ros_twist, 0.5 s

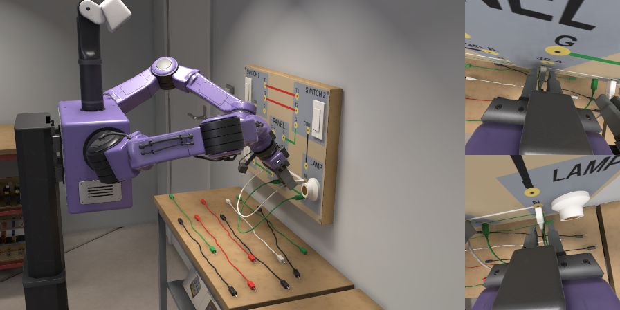R 602 -131 1051, 58 2 -81, 3 -100 0, 24. L 628 32 1065, 57 2 -82, 3 -100 0, 24. Camera -63 -1507 1563, 32 91 -27, 94 -33 2

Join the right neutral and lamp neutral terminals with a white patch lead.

right_twist: {linear: {x: 0.001, y: 0.003, z: -0.001}, angular: {x: 0.00, y: 0.00, z: 0.00}}
right_gripper: {position: 0.000}
left_twist: {linear: {x: 0.002, y: 0.001, z: -0.001}, angular: {x: 0.00, y: 0.00, z: 0.00}}
left_gripper: {position: 0.024}
